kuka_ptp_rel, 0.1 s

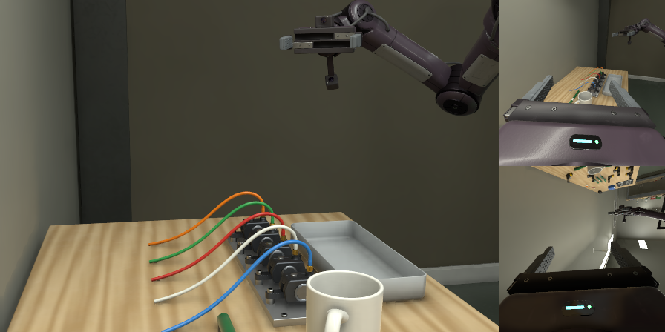R joints -21 51 49 115 -65 43 -125, 434 -310 351, 51 86 -7, -86 51 3, 110. L joints 40 93 -58 95 10 67 -107, 503 338 317, 35 -93 -7, -93 -34 -16, 110. Torso joints 775. Base. Camera 844 664 333, -28 -94 -19, -96 28 1

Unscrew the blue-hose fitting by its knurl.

R: PTP_REL {A1 0.10, A2 0.10, A3 -0.21, A4 -0.06, A5 0.12, A6 -0.08, A7 0.05}
L: PTP_REL {A1 0.00, A2 -0.18, A3 0.09, A4 -0.21, A5 -0.26, A6 0.07, A7 -0.14}
